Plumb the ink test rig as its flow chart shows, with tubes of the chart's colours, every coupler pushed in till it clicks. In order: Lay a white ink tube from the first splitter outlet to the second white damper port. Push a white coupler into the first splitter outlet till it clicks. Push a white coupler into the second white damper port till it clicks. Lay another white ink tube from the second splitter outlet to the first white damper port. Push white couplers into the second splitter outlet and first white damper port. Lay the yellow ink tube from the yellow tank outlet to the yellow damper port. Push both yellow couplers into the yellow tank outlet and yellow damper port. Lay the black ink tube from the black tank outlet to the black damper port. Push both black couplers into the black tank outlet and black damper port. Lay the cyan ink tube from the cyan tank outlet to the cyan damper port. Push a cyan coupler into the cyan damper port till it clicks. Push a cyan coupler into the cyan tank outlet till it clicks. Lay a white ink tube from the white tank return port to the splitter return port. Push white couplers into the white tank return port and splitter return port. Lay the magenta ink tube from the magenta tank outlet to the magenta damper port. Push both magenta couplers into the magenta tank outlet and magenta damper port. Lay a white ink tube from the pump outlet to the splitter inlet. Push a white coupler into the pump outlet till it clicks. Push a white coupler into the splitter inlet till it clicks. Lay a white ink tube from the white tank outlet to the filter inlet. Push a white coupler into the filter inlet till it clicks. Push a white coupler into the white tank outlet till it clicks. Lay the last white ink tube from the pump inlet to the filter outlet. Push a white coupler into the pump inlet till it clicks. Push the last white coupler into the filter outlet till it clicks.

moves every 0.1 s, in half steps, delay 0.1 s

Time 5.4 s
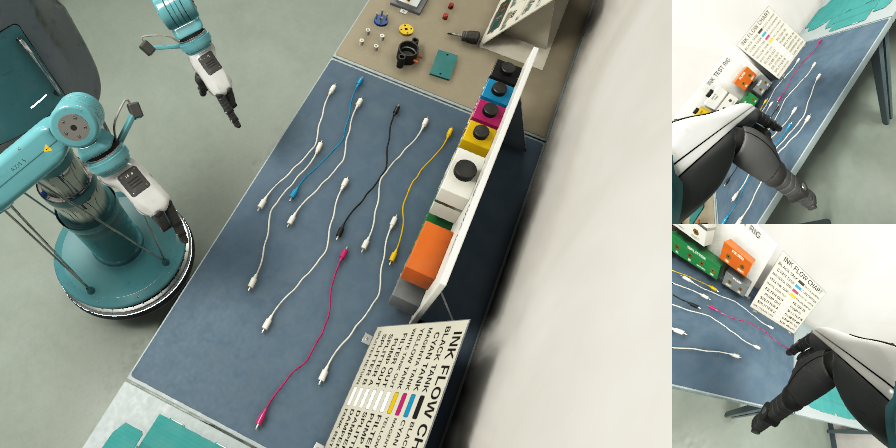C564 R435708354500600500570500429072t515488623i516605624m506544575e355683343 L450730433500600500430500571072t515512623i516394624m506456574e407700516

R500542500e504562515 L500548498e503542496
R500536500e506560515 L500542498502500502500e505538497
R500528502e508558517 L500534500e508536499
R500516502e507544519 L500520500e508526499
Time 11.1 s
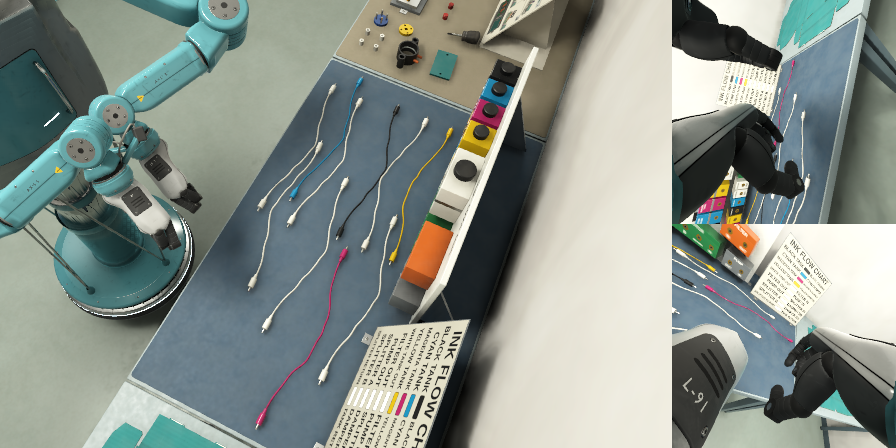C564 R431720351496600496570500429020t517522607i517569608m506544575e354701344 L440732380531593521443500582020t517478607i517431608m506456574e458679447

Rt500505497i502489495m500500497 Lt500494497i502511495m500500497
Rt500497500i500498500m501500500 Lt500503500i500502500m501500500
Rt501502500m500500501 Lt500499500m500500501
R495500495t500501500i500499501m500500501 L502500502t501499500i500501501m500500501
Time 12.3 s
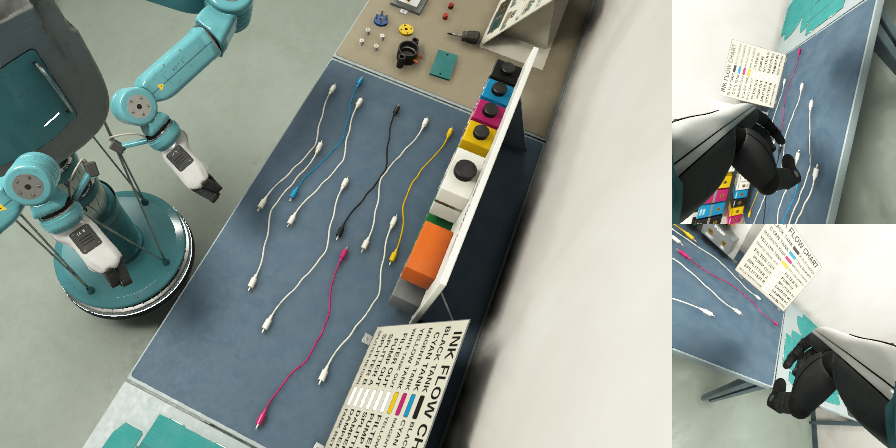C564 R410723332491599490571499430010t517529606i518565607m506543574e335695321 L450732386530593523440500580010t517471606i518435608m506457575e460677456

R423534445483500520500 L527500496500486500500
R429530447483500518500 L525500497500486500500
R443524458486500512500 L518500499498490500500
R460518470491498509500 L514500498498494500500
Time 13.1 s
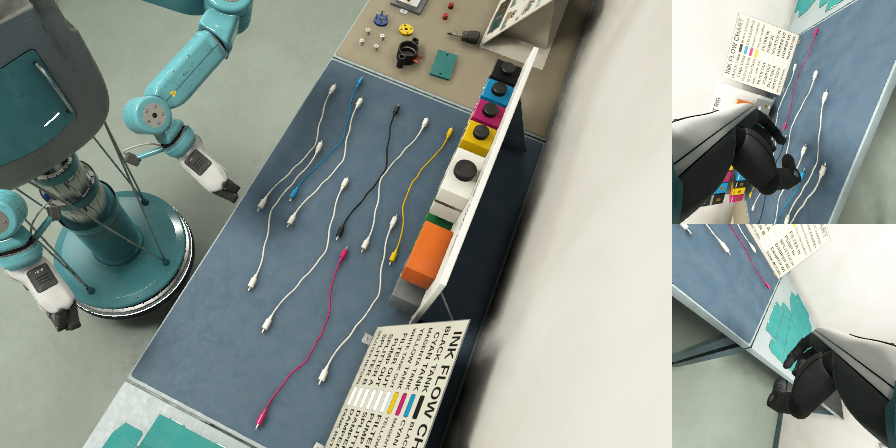C564 R388732315474593473572500431010t517529606i518565607m506543574e316696314 L457732385526593526429500571010t517471606i518435608m506457575e460677455

L500500500
B506501503
B516503509
B527505516
B537506522
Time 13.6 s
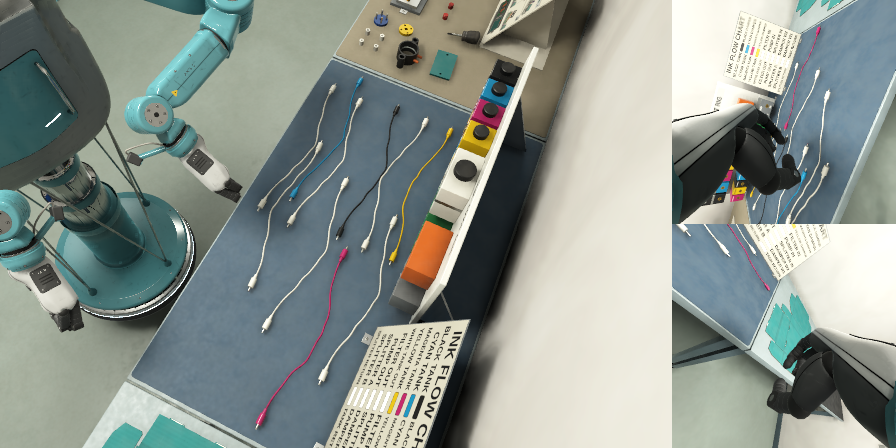C564 R391732314475593473573500432010t517529606i518565607m506543574e320696312 L460731385526593526428500570010t517471606i518435608m506457575e462677455

B546508527
B553510532
B559511535
B562512537
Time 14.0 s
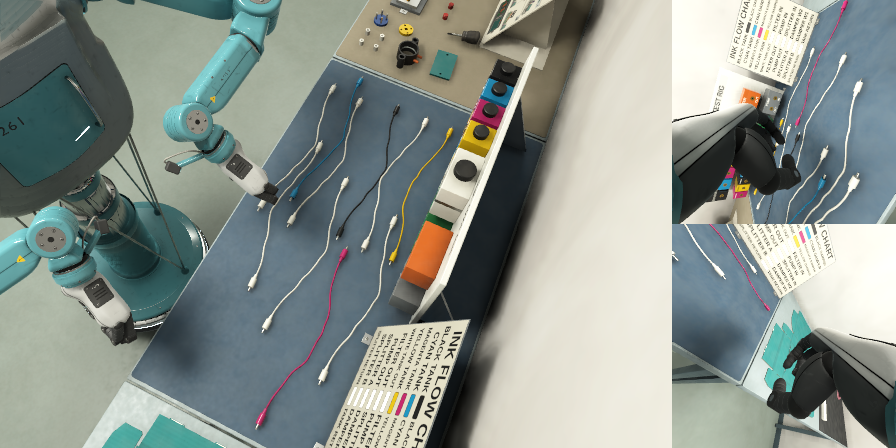C564 R416732308477593471578500438010t517529606i518565607m506543574e346696300 L479732384524593528423500564010t517471606i518435608m506457575e476677454

B564512538
B564512538
B562512537
B557511534
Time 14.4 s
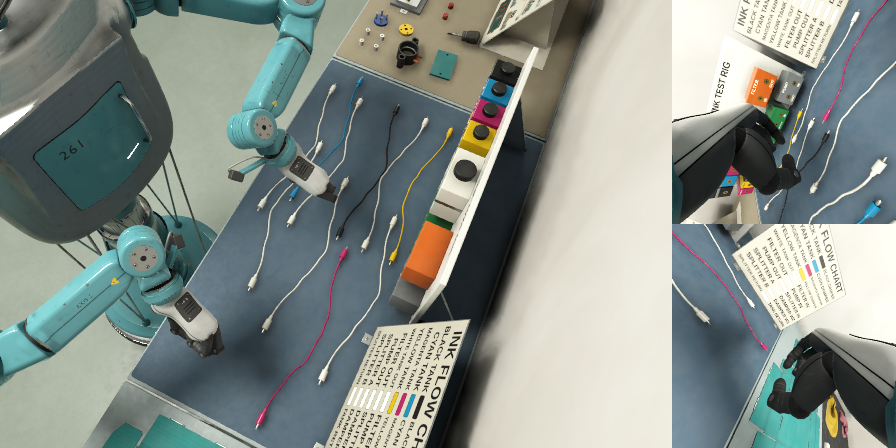C564 R454732302480593469585500447010t517529606i518565607m506543574e385696286 L508732385520593531416500554010t517471606i518435608m506457575e496677454

B551510530
B544508526
B535506521
B525504515
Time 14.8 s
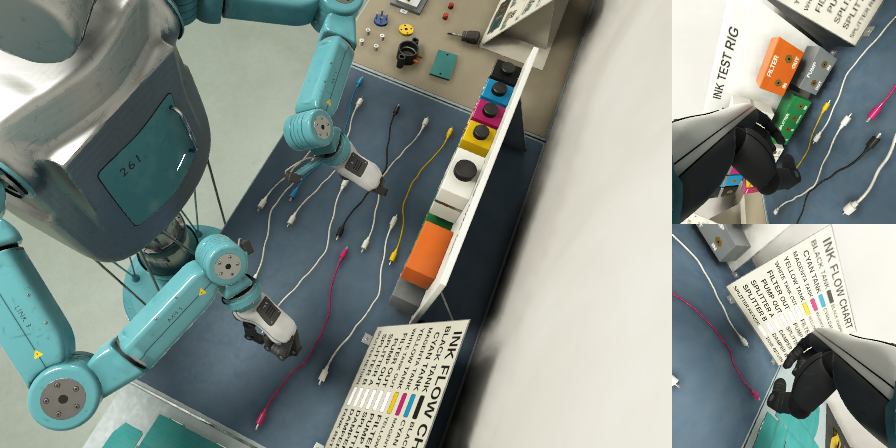C564 R486732301483593467590500455010t517529606i518565607m506543574e418696279 L531732389517593533411500546010t517471606i518435608m506457575e513677456

B514503509
hold
hold
hold
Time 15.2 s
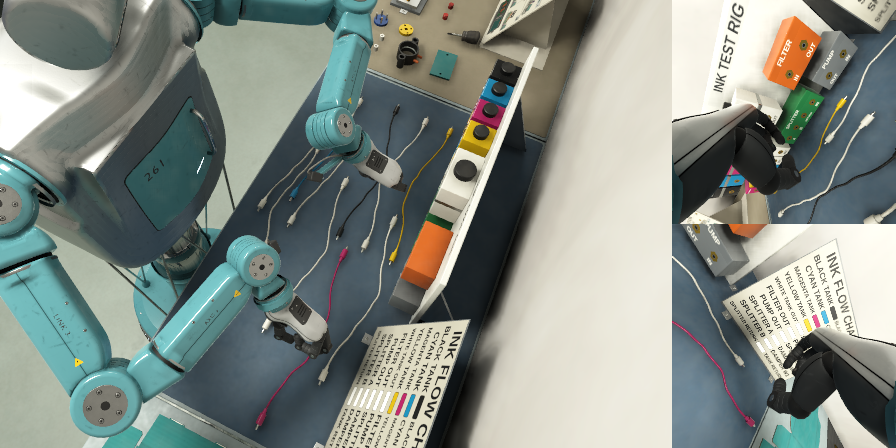C564 R496732302484593466591500458010t517529606i518565607m506543574e429696277 L539732391516593533410500543010t517471606i518435608m506457575e518677458

hold
hold
hold
hold
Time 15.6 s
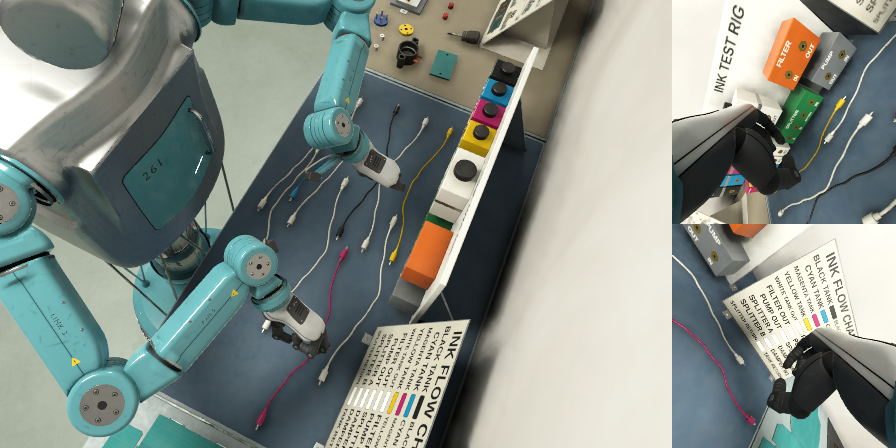C564 R495732302485593467591500458010t517529606i518565607m506543574e428696277 L538732391516593533410500543010t517471606i518435608m506457575e518677458

R509520495 L509520495
R520540491 L517540492
R526558490 L524558489
R530566488 L528566486
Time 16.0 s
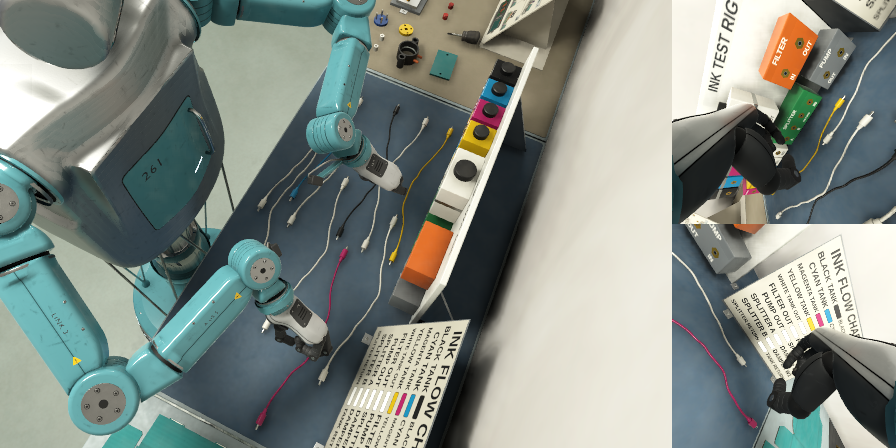C564 R497736301484593466591500458010t517529606i518565607m506543574e428697278 L540736390516593534410500543010t517471606i518435608m506457575e517679457

R533572484 L530572486
R533572484 L530572486e495526477
R533570484 L530572486
R530568486 L528568486
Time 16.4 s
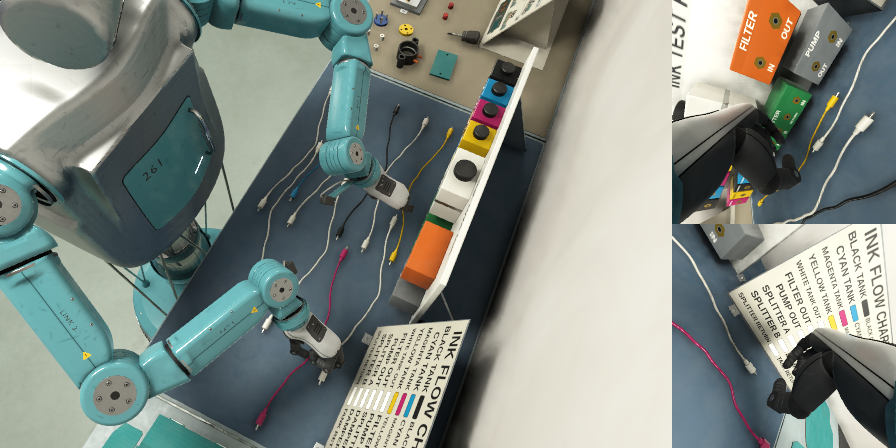C564 R504751298484593467591501458010t517529606i518565607m506543574e429702282 L546751387516593534410499543010t517471606i518435608m506457575e516685452

R524556489e512510518 L522556489
R517540492498500498500 L517540492
R509522493 L509522495
hold
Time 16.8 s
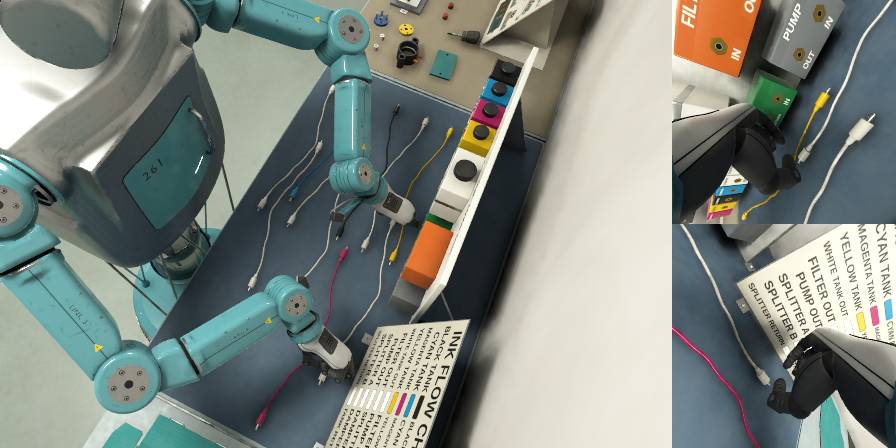C564 R509762295484593466591500458010t517529606i518565607m506543574e431704286 L551763384516593534410500543010t517471606i518435608m506457575e515690447

hold
hold
hold
R500512502 L494516487500498500500
R500524502 L486532474
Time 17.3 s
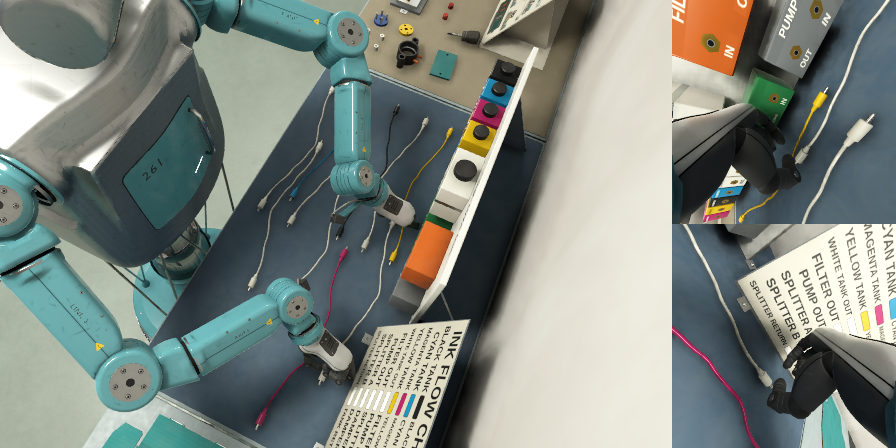C564 R509764295485593466591499458010t517529606i518565607m506543574e431705286 L551764384516593533410500544010t517471606i518435608m506457575e515691447

R500528502502500502500 L486536474502498498500
R500524500 L492532487
R500520502 L500524502
R500518500 L504518513
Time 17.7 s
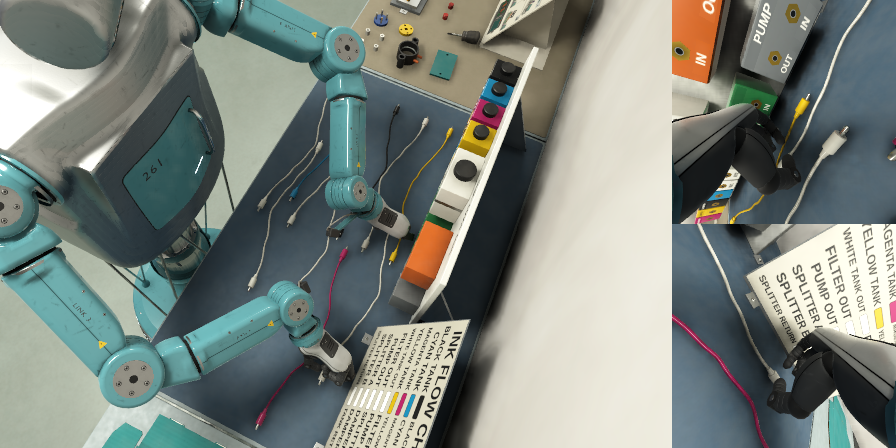C564 R509769295484593466591501458010t517529606i518565607m506543574e432707288 L549770380516592535409500542010t517471606i518435608m506457575e513695441

R500516500 L509508521
R500514500 L512502526e505490521
L509502520
Li499500500
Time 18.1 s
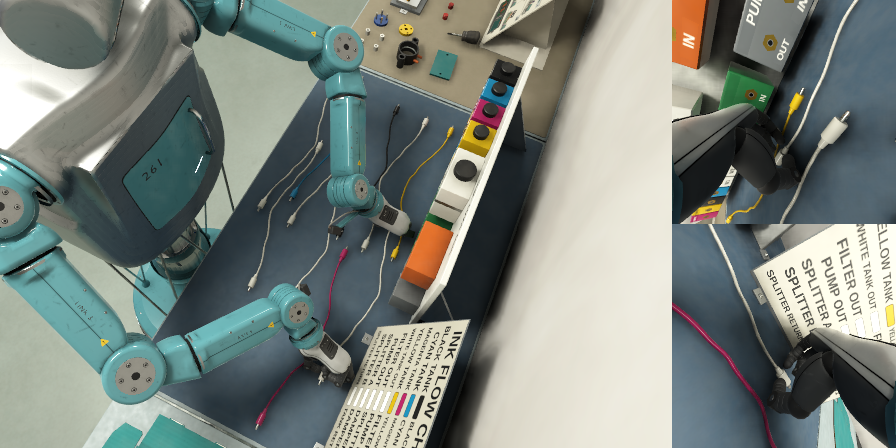C564 R509772295484593467591501458010t517529606i518565607m506543574e432708289 L551772384516592534409500542010t517471606i518435608m506457575e513696444

hold
hold
Ri499501501
Rt501503500i500498501 Lt500497500i500502500
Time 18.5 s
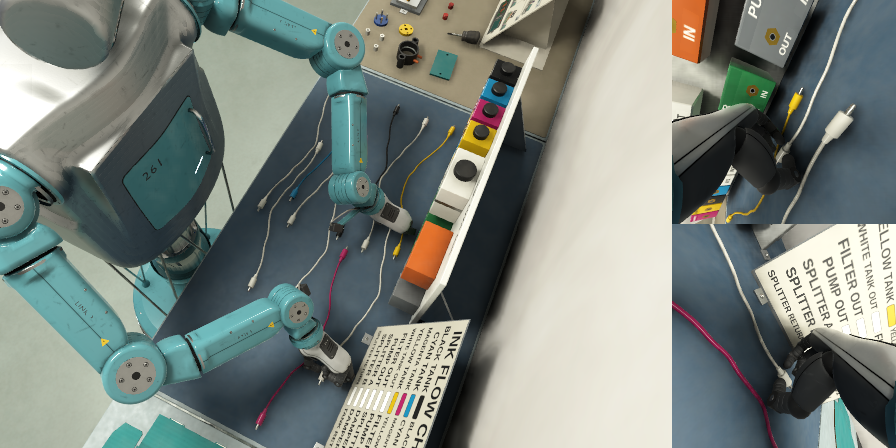C564 R509772295484593467591501458010t517529606i518565607m506543574e432708289 L551772385517592534409500542010t517471606i518435608m506457575e513695444

R500502500t500505500i500496500 L500502500t500495500i500505500
R500504500i500495500 L500504500
R500506500t500503500i501495500 Li500505500
Ri500496500 Li500505500
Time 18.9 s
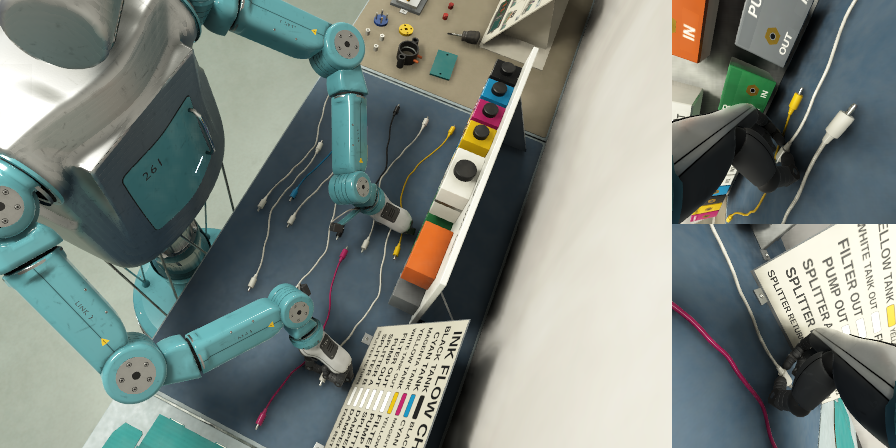C564 R510772295484593466591500458005t517533606i518562607m506543574e432708289 L551772385517592534409501542005t517467606i518439607m506457575e513695444

Rt500501500i500496501 Lt500499500
Rt500500499i500498499 Lt501500499i501502499m500500499
Rt501508495i501492495m500500497 Lt502491495i502509495m500500497
R498500502t502515491i503486491 L498500502t502484491i503516491
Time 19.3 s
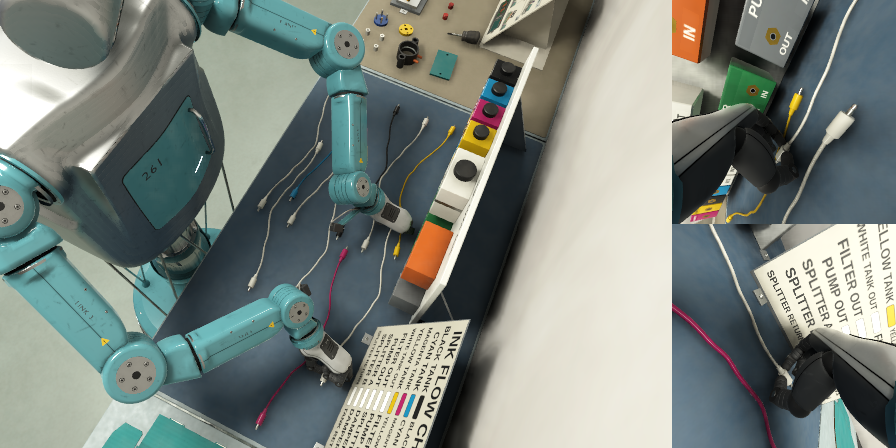C564 R510772295484593466591500458002t517533606i518558607m506543574e432708289 L552772385517592534409501542002t517466606i518441607m506457575e513695444

R498476502500496500500t502517491i503485491m500500497 L498474500500506502500t502482490i503517490m500500497
R497448504500490500500m500500497 L494446499500512500500t502482490m500500497
R494430513498480500500t501511495i502488494m500500497e491470464 L486428498500522498500t501486493i502514492m500500497
R489430523498472500500t501507497i501491496m500500497 L478428497500530498500t501490495i501511494m500500497
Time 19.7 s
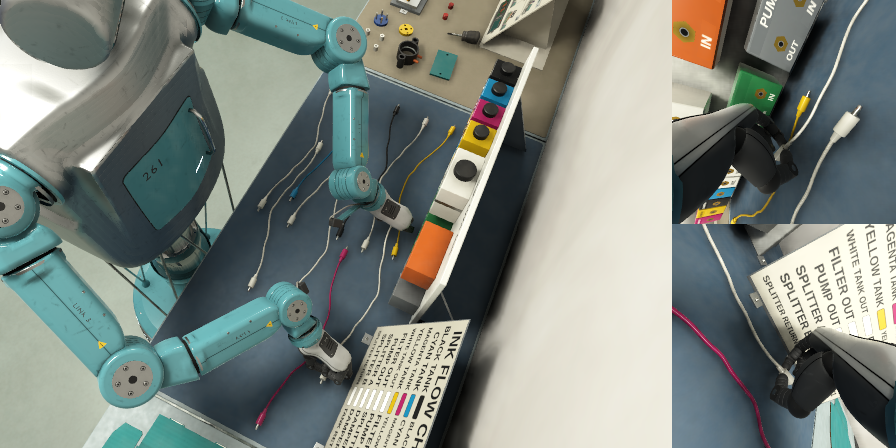C564 R509767296485593466592500461000t518536605i519558607m506543571e431707287 L551767385518593534411500546000t518464605i519443607m506456571e514693447

R488432529500466500500m500500497 L474434496500536500500t501492496i501509495m500500497
R486436530500464500500t501509496i501489494m500500497 L473438494500536500500t501490495i502511494m500500497e509456538
R486438530498464500500i502490494m500500497 L471438494502536500500t502488493i503513492m500500497
R488440531498466500500t501507497i502492496m500500497 L471438494502538498500t502486492i503514491m500500497
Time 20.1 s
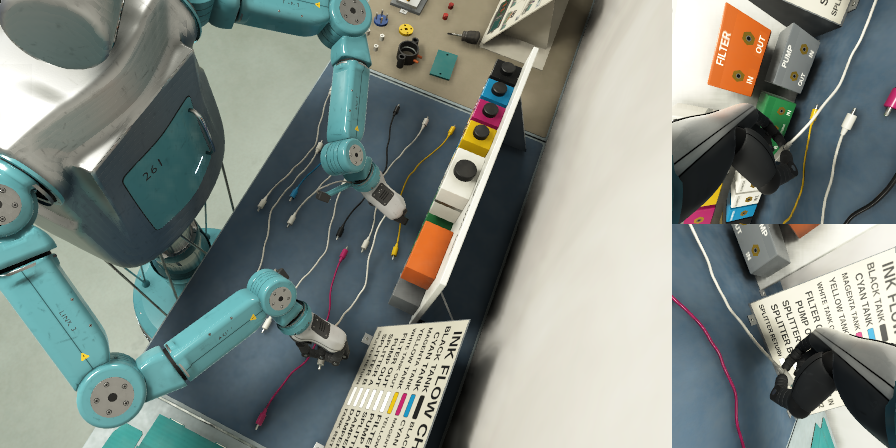C564 R507753301494593463599499484000t518535606i518557608m507544567e427700279 L546753384526592528425501566000t518465606i518443608m507456567e516684456

R490444529500466500500 L473444494500538498500t502488493i503513492m500500497
R490448529500464500500i501492495m500501498 L475450494500536500500t501490495i502511494m500499498
R492456529500464500500t501508496i501491494 L477458493500536500500t501493497i502508496m500499498
R496464530500464500500t501507497i501492495m500501499 L479464489500536500500i502508495m500499499
